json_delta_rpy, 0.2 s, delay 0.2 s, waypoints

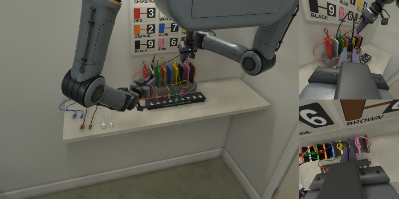R 540 -171 999, 50 0 -87, -1 -100 0, 6. L 400 55 962, 71 -71 0, -71 -71 0, 15. Base. Camera -553 337 1514, 80 -23 -56, -27 -96 1

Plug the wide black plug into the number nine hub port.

{"right": {"position": {"x": 7.2, "y": -0.9, "z": 1.0}, "grip": 0.00}, "left": {"position": {"x": -0.2, "y": -0.1, "z": -0.1}, "grip": 0.00}, "base": {"forward": 0.0, "left": -0.3, "turn_left": 0.0}}
